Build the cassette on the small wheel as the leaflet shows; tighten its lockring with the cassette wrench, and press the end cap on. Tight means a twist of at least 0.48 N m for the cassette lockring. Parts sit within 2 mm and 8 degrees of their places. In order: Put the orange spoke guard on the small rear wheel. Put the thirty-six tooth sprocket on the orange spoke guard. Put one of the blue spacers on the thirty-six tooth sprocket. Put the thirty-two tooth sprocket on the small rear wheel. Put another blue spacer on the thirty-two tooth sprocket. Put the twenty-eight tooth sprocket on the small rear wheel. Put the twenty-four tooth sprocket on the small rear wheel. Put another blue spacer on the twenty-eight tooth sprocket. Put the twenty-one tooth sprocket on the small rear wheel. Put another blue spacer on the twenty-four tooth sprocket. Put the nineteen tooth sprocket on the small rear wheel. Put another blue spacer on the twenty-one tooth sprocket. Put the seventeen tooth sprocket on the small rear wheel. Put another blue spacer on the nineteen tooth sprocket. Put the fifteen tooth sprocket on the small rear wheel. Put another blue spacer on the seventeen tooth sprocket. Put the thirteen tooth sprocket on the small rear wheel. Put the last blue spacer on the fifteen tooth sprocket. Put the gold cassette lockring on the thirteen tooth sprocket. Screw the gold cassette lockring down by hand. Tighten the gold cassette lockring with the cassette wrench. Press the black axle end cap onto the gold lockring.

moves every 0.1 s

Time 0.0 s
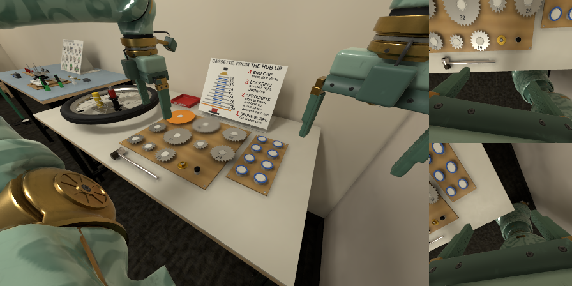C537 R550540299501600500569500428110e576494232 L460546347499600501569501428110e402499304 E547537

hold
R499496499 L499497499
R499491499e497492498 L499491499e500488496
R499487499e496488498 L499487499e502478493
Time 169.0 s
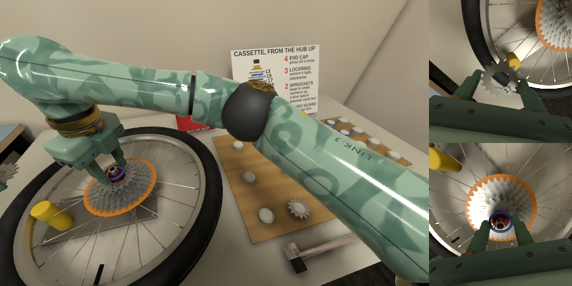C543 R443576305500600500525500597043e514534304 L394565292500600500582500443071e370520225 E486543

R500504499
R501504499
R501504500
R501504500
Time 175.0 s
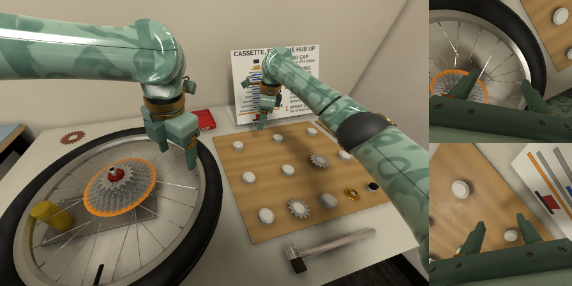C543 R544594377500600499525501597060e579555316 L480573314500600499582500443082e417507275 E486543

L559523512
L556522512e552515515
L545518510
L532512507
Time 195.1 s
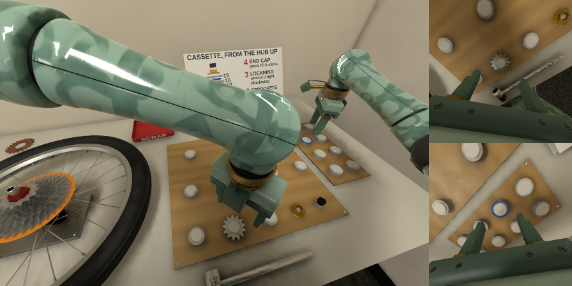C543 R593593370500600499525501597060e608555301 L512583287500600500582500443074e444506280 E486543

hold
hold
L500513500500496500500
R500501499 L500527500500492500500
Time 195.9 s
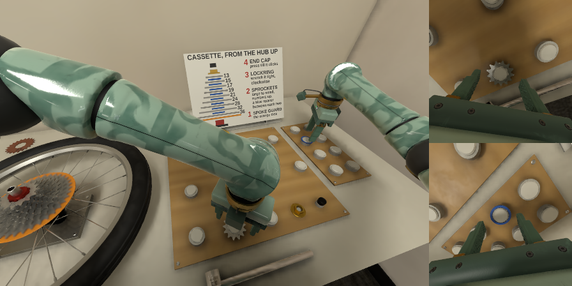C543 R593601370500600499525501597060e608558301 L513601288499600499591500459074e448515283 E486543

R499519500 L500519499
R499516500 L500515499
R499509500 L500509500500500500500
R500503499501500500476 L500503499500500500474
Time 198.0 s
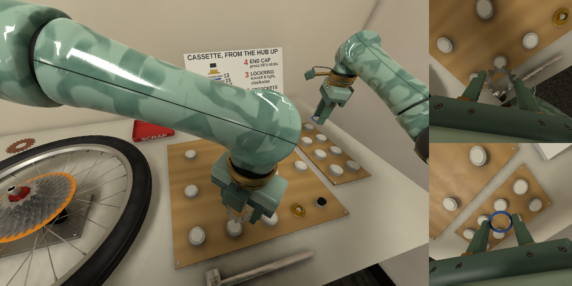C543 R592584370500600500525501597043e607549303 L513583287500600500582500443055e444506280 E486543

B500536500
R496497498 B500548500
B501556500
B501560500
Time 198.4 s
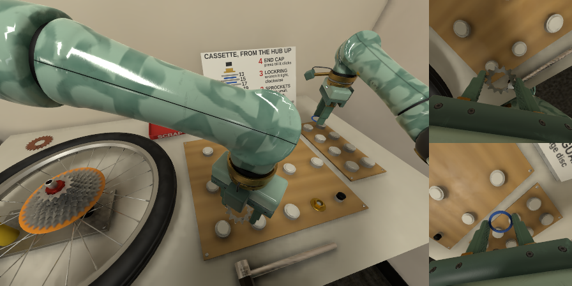C543 R592583370500600500525500597043e608549303 L513583288500600500582500443055e444506280 E486543

B500559500
B500554500
B500545500
B500532500
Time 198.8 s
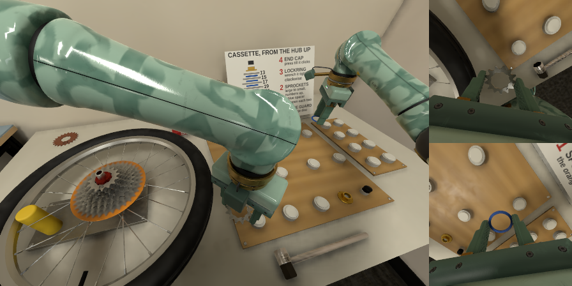C543 R593583370500600500525500597043e606550303 L513583288501600500582499443055e443506280 E486543

L502500500500500501500 B500517501
L502500500
hold
hold
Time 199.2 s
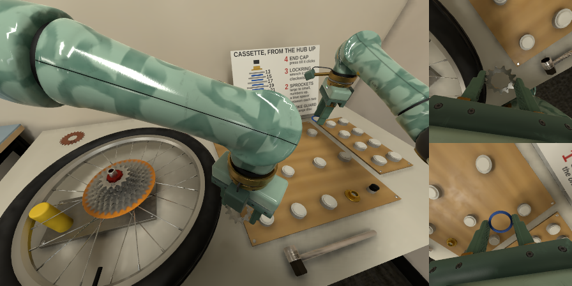C543 R593583370500600500525500597043e608549303 L513583287500600500582500443055e444506280 E486543

hold
hold
hold
R487499494 L487494500
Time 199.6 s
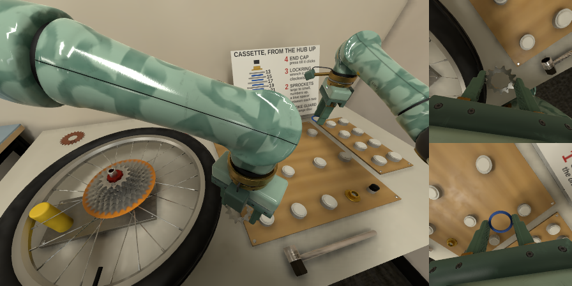C543 R593583370500600500525500597043e608549303 L513583288500600500582500443055e445506280 E486543

R471497487 L471488501
R455495480 L454482501
R444495476 L445479502
R439496474 L440477502
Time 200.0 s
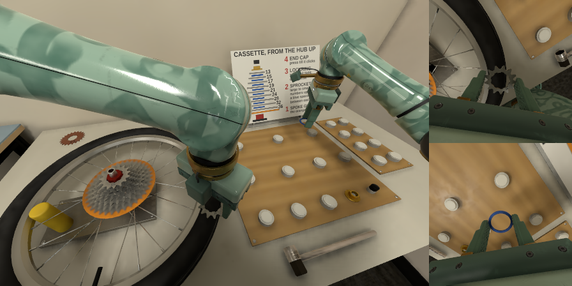C543 R576582363501600501525499597043e609549302 L496576288501600501582500443055e427502276 E486543

R438496473 L439477502
R437495472 L438478502
R438495472 L437481503
R437495473e475496517 L436486503
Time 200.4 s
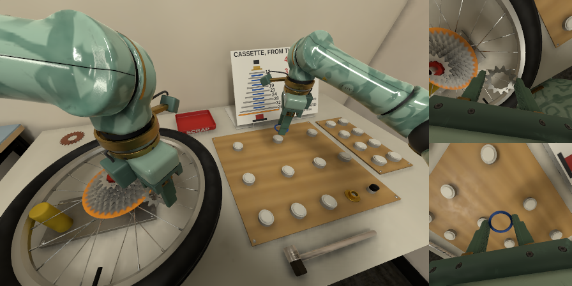C543 R551581352501600501525499597043e603546307 L470568289501600501582500443055e403501264 E486543

R437495473e469496519 L435491503499500501500
R437495473e466494519 L434495502
R438494473e462491518 L434498503
R439494472499500501500e458490517 L435499503
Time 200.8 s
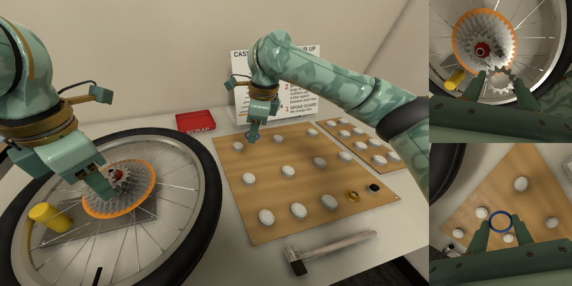C543 R528579342501600500525499597043e589543314 L447565289501600500582499443055e384507248 E486543

R439492473e455489515 L434499503
R439491473e451488513 L434499503
R439490473e447487510 L434499503
R439490473e445487506 L436499503
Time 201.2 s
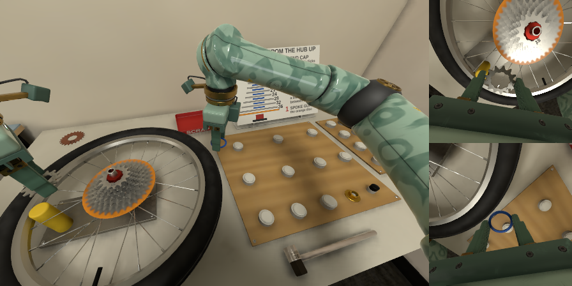C543 R500576329501600500526500597043e569538319 L416565290501600500582499443055e373515232 E486543

R439489473e444487501 L440499502
R440488473e442487496 L452499502
R440488473500500501500e442488492 L466499501
R440489474e441488487 L482500501
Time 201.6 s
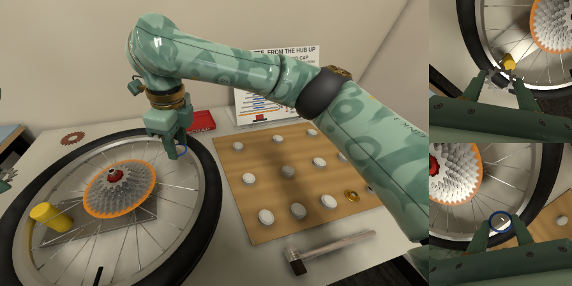C543 R474571318501600500526500597043e544533318 L396565291501600500582500443055e369521225 E486543

R440489475e440488481
R441489475500500501500e442490476
R446492476e446493473
R459502482e460502478 L500499499
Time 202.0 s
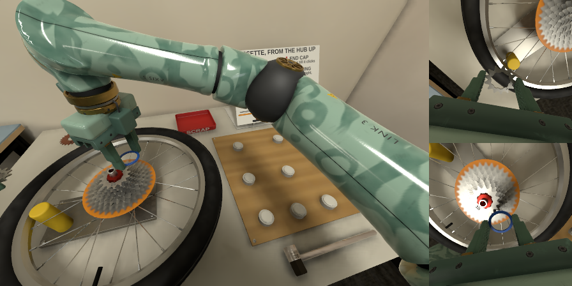C543 R450567307501600500526500597043e520528308 L394566291500600500582500443055e369521225 E486543

R473511489
R487520494
R496521499
R500514500
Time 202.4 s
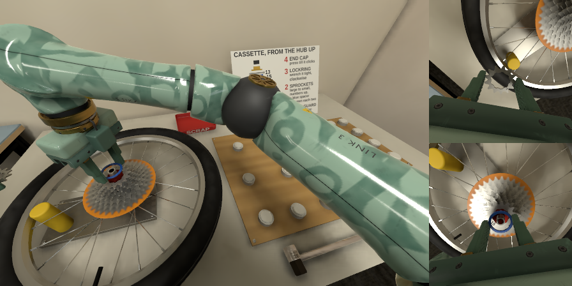C543 R443574304500600500526500597043e514533304 L394566291500600500582500443055e369521224 E486543

hold
hold
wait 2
R500500500
R499501500
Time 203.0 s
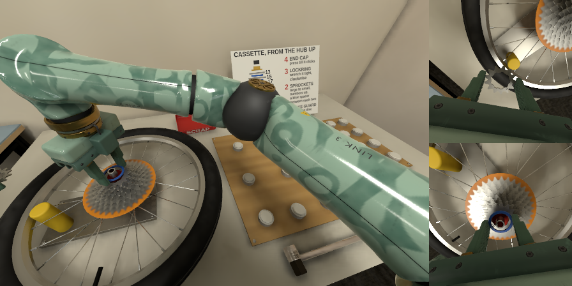C543 R443576304500600500526500597043e514534304 L394566291500600500582500443055e369521224 E486543

R499502499
R500503499
R501504499
R501504500
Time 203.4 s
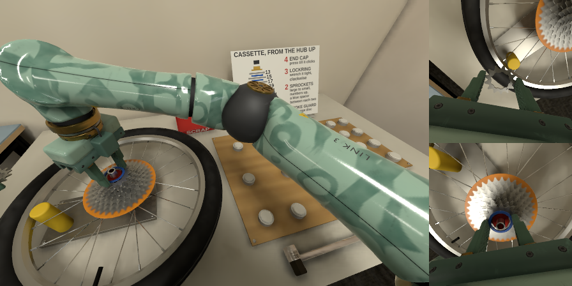C543 R443577304500600500526500597043e514535304 L394566291500600500582500443055e369521224 E486543

hold
hold
hold
R500499499500500500511
hold
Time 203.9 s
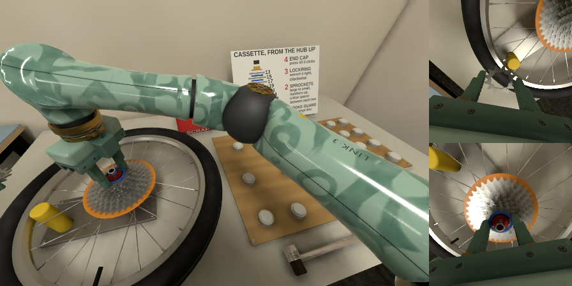C543 R443578304500600500526500597045e514535304 L394566291500600500582500443055e369521224 E486543

hold
hold
R501492500
R501478500
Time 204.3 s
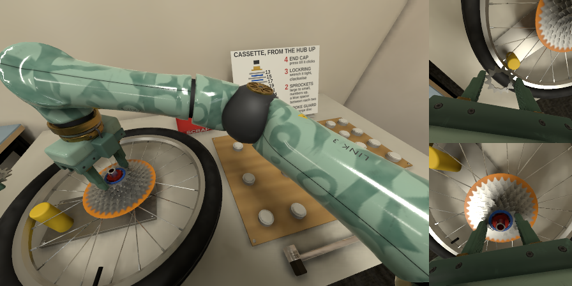C543 R443577304500600500526500597054e514535304 L394566291500600500582500443055e369521224 E486543

R509470500500499500500 L508499501
R523471500500498500500 L521499504
R541481501500496500500 L538499509
R556496502500495500500 L552499513
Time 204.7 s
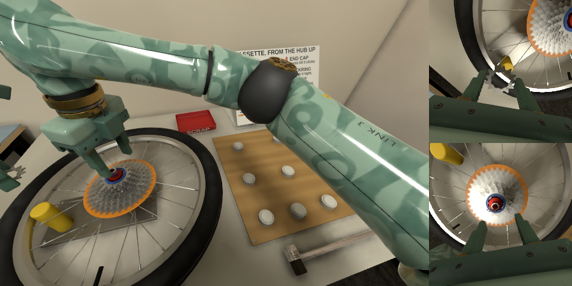C543 R451566305499600500523500597054e522527309 L402566293500600500582500443055e371519229 E486543

R564508503500494500497e559509527 L559500514
R566514502500494499500e561515522 L562500514
R565516502499494499500e561516516 L561500514
R565517502499494499500e562516510 L558500513
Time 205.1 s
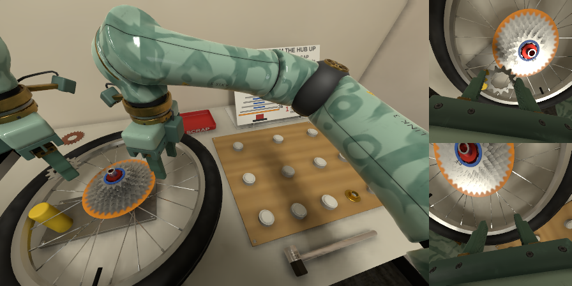C543 R478570306499600501514499599051e547532318 L427565300499600500582500443055e380511245 E486543

R566518502499494499500e561518504 L547506510
R565518502500494498500e563519499 L531513507
R558516501500494498500e556517494 L516519503
R545512500500494499497 L506522501
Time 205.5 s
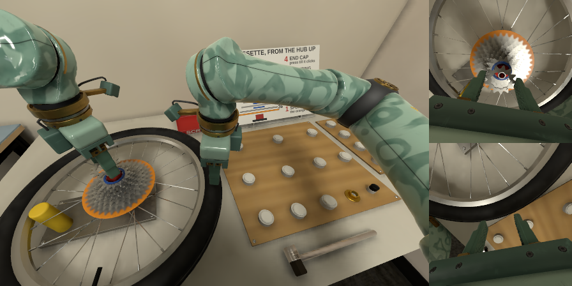C543 R503578307499600500506500600051e573540319 L441570303500600499582500443055e388511256 E486543

R529507500500495499500 L502517500
R514504500 L500509499
hold
hold
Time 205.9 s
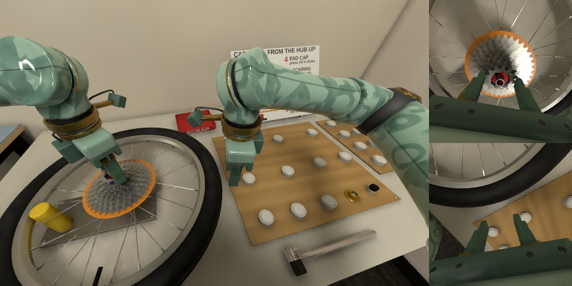C543 R511580308499600500501500600048e581542317 L442575303500600500582500443055e387514257 E486543

R500500499
hold
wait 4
L499499499
hold
